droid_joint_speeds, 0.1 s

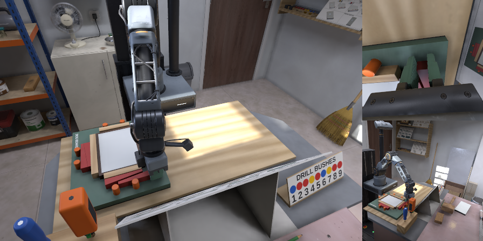R joints 12 38 95 0 47 -105, 540 -99 902, -1 0 -100, 100 5 -1, 20. Torso joints 505. Base. Camera 932 -168 1420, -72 28 -63, 35 94 1

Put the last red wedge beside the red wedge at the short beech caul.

[0.00, 0.01, -0.01, -0.01, 0.01, 0.01, 0.63, 0.000, 0.000, 0.000, 0.00]
